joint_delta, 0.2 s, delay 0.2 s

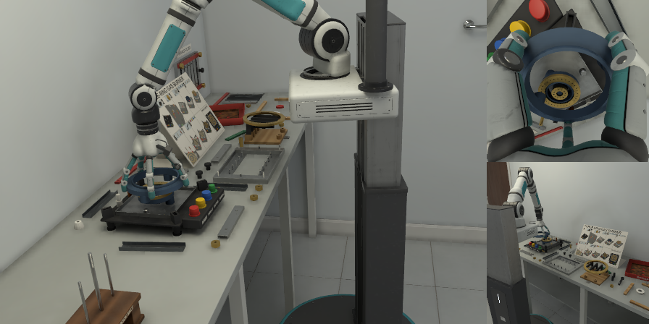R joints -22 44 102 0 34 33, 558 201 136, 0 0 -100, 98 -19 0, 158, tips 0 -92 144, 86 -28 145, 52 72 146, -52 72 146, -85 -27 146. Torso joints 869. Base. Camera 146 1563 735, 11 -92 -37, -99 -8 -8

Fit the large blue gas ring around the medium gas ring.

R560520486498496446490t500542505i436516501m463447500r537447500l563518500 B500500500
